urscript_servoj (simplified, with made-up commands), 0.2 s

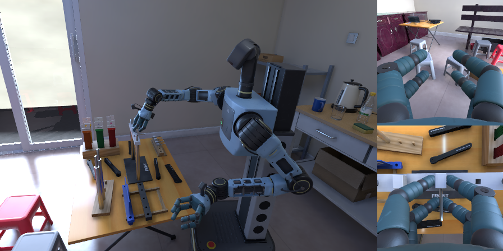R joints 61 60 -58 107 -115 75 -62, 557 -254 742, 44 11 -89, 26 -96 1, 11, tips 19 -12 131, 19 15 131, -19 6 127, -19 -7 127. L joints -53 3 -5 135 85 44 7, 337 354 686, 78 62 -7, 62 -78 0, 35, tips 19 26 131, 19 -26 131, -19 -26 131, -19 26 131. Torso joints 471. Base. Camera 390 944 1303, -10 -91 -40, -99 8 6
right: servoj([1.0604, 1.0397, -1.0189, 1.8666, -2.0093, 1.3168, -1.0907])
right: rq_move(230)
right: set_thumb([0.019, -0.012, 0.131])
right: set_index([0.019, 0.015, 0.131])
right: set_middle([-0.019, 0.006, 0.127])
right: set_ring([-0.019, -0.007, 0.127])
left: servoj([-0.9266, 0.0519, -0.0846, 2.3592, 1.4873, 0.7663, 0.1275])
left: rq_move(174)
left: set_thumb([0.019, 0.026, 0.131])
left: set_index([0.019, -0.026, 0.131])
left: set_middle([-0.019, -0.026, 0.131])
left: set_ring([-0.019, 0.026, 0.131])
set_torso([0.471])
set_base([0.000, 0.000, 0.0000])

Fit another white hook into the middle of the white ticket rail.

right: servoj([1.0406, 1.0412, -1.0286, 1.8638, -2.0253, 1.2919, -1.0886])
right: rq_move(255)
right: set_thumb([0.019, -0.005, 0.128])
right: set_index([0.019, 0.002, 0.125])
right: set_middle([-0.019, 0.003, 0.126])
right: set_ring([-0.019, -0.004, 0.126])
set_base([0.000, 0.000, 0.0002])
